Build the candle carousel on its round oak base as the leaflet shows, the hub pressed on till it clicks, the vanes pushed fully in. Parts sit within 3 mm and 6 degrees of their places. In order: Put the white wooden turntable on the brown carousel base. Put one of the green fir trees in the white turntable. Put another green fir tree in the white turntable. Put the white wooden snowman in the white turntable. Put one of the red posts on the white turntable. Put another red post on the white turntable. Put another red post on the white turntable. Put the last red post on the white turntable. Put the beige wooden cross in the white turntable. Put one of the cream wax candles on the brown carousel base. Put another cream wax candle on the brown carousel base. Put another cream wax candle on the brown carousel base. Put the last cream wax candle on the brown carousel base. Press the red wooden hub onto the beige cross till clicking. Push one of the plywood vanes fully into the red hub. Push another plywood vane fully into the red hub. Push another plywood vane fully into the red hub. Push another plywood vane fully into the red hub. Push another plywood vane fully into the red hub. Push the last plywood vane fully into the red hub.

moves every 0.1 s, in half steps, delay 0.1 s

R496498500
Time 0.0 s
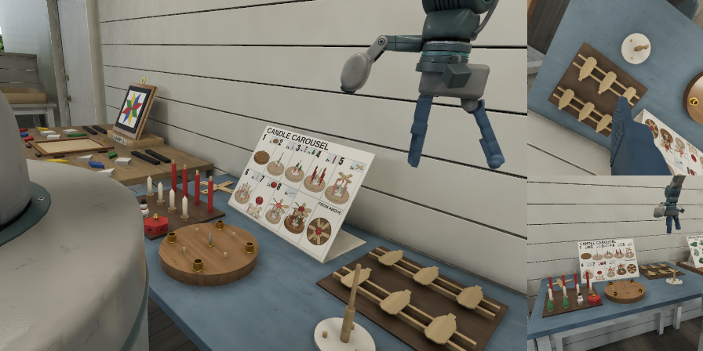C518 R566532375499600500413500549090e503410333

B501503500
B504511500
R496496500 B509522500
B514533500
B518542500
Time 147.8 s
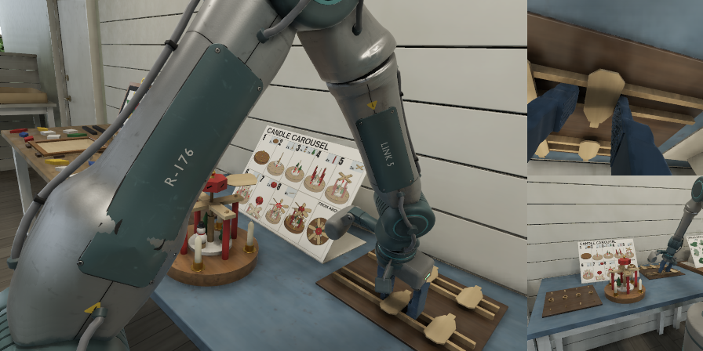C518 R573606388523591535436487575038e503477331

R498492500
R498466500
R496436500500500500492
R484414507500510500500
R471414515498520500500
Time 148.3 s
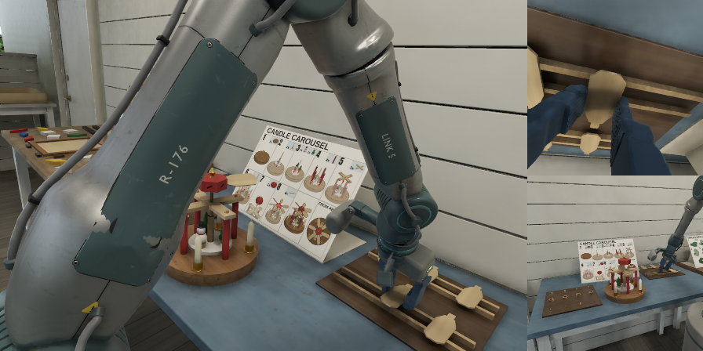C518 R573598388523591535436487576034e497474328

R461432525496528500500
R455456528494532500500
R449470532494538502500
R443470536494542502500
R434464539492548504500
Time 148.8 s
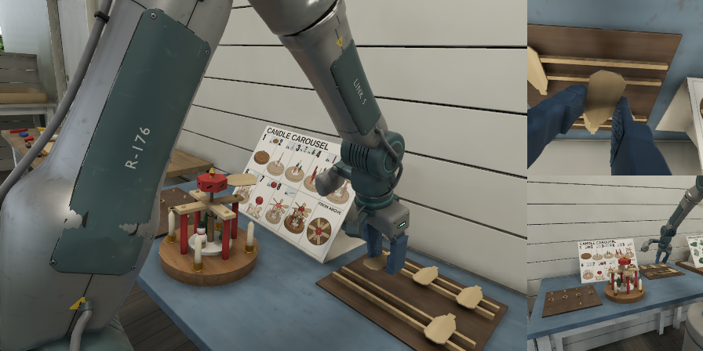C518 R563585394531592523459491591034e485469329

R424460545492554504500
R412454551490564506500
R402450556490572508500
R396448562490576510500
R393448564492576510500
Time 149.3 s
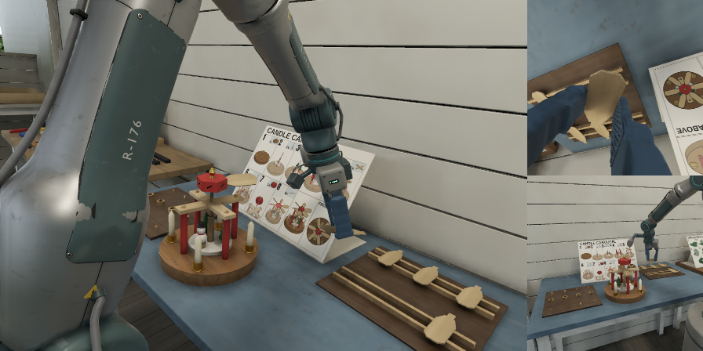C518 R545576405534594500504498600034e478469335

R392448562492576512500
R390446562493578514500
R389448564495578516500
R389448566497578516500
R389448568499576516500
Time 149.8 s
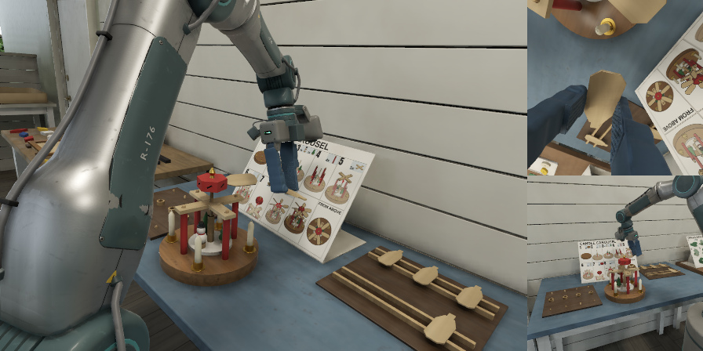C518 R518562422517596476565507576034e475476351

R389446568501576516500
R389448568501576516500
R391454566501576518500
R408488556493564522500
R430526541485548527500
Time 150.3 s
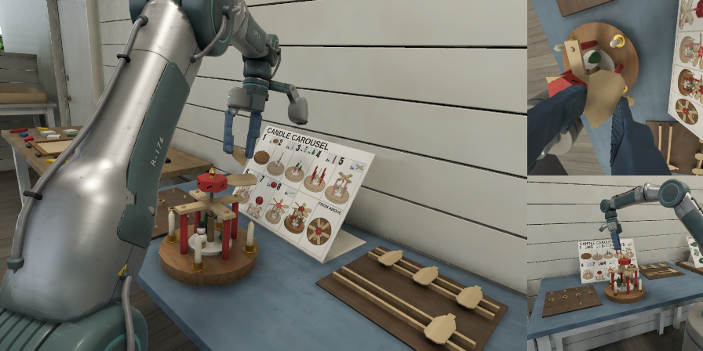C518 R491550439489596474596516521034e474484364

R461562521479526529500
R484570505477512527500
R496560496483504521500
R500542496487502516500
R500520494
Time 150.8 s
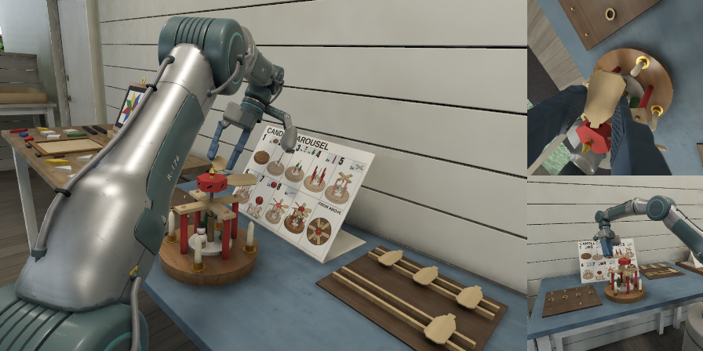C518 R481562445464586464593536494034e478497377

R500506496
hold
hold
hold
hold
hold
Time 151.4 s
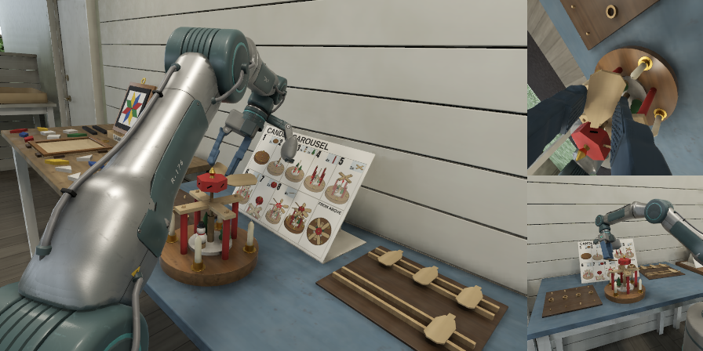C518 R481564444461584462592539493034e480499379

R504498496
hold
hold
R500496496
hold
hold
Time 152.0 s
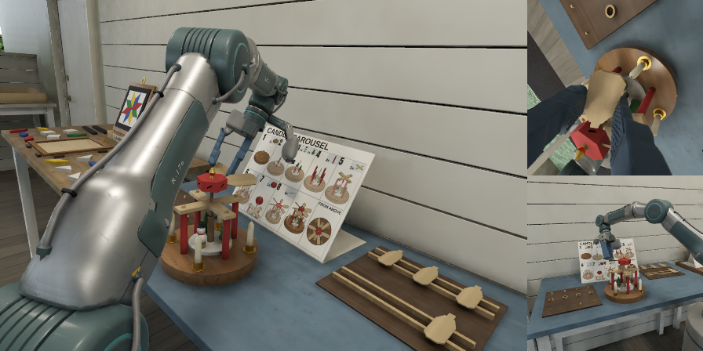C518 R482564444461584462592539493034e480499379

R496496488500494500500
R495496478500490500500
R495494472
R497496474
R499496476
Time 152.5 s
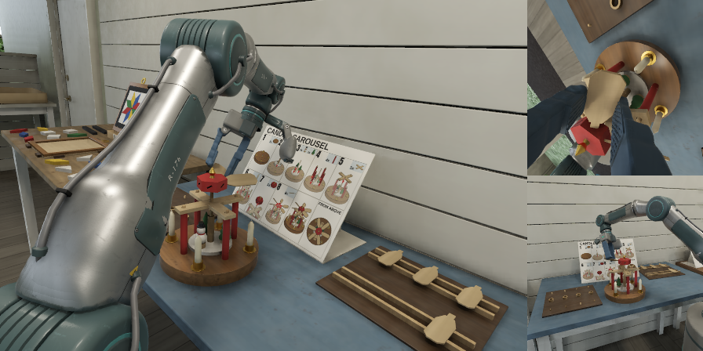C518 R481564441463584460592539497034e479497377

R501498478
R501496482
hold
R500498494
hold
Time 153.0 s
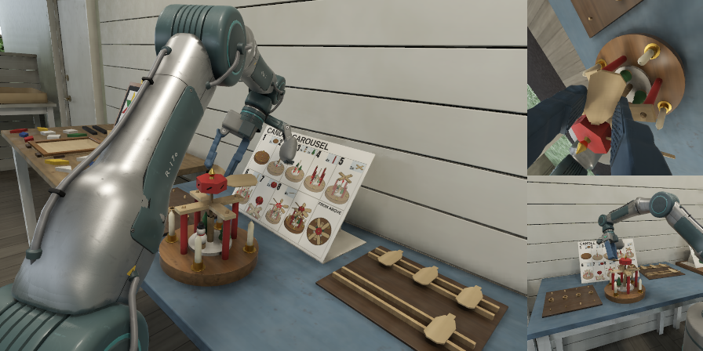C518 R481564437463584460592539497034e478493373

hold
R500498498
hold
hold
hold
R500500496
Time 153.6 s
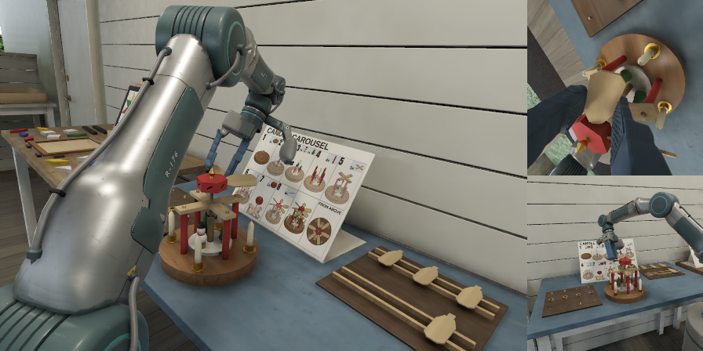C518 R481564437463584460592539497034e478493373

hold
hold
R502500498
hold
hold
hold
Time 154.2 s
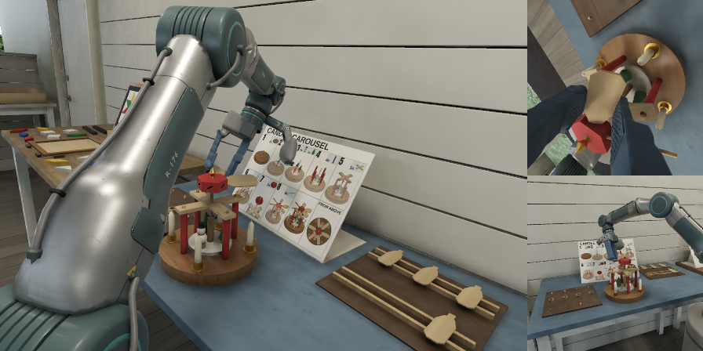C518 R481564437463584460592539497034e478493374

R498498498502498498500
R498498498504496498500
R498498498504494500500
R500498500504496500500
R500498500502496500500
R498498500504496500515
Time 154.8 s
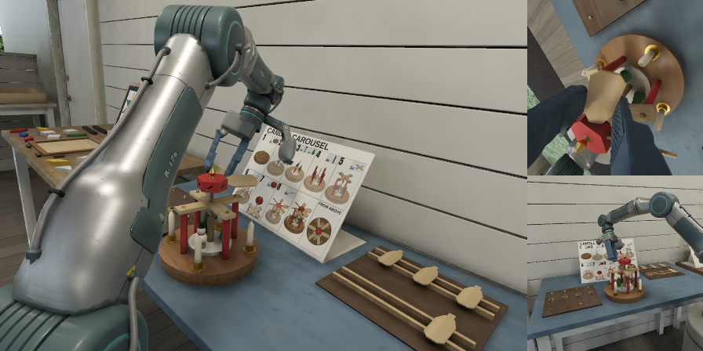C518 R480564437464584460592539500034e478493373

R498498498502496500514
hold
hold
R502494498
R512478506
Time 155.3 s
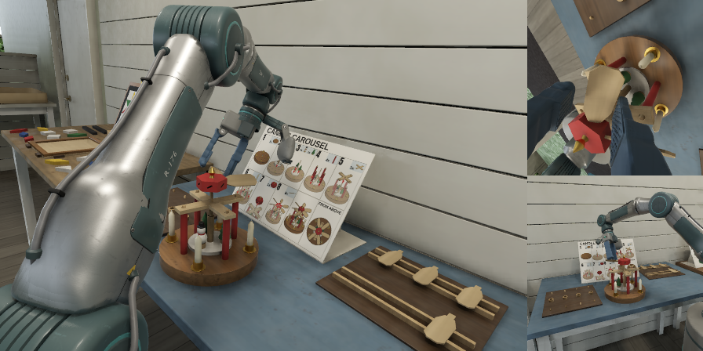C518 R480564438465585460592539503049e477493373

R523458515504500498497
R523438515512500488500
R520426507523498481500
R524428491527490475500
R545448474527476475500
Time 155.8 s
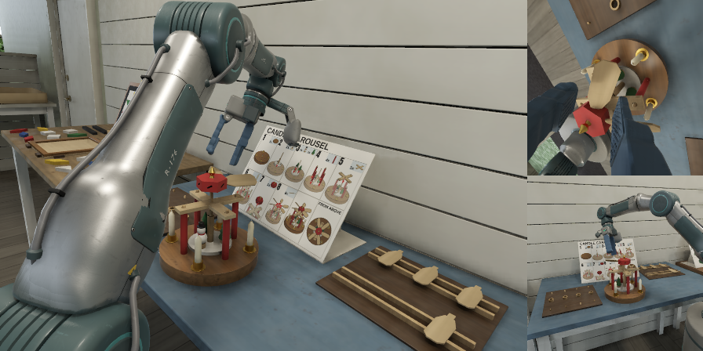C518 R484554441471590467594533506046e477490371

R574488453517458479500
R597524434507442484500
R611548424501436486500
R613550420501434486500
R611548420501434486500
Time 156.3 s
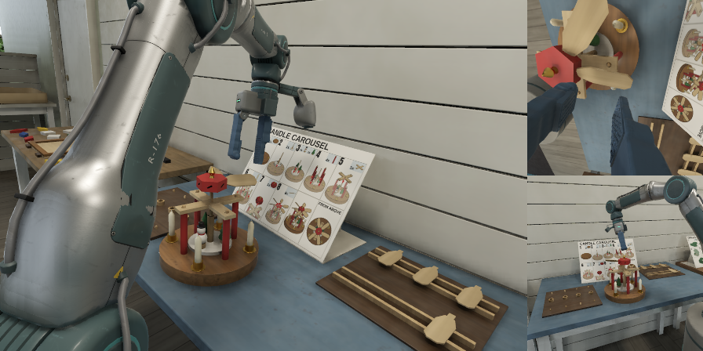C518 R503553429497596474588515544046e475479357

R609548422501434486500
R611550424503434486500
R611550424505434486500
R609550424506434488500
R607550426506434488500
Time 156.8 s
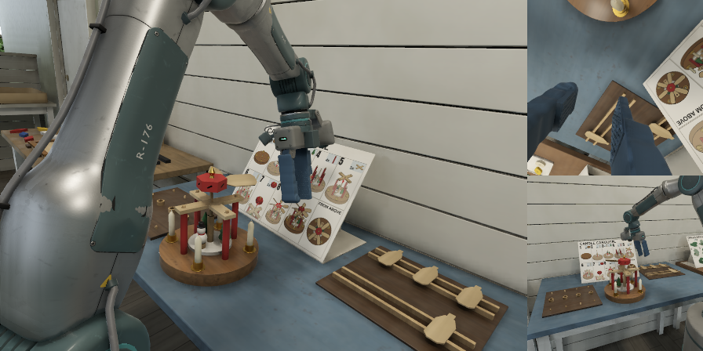C518 R530566410521596481552506585046e477472343

R607552428508434488500
R607552428510434490500
R603550430510436492500
R599546432510438492500
R590542437510444492500
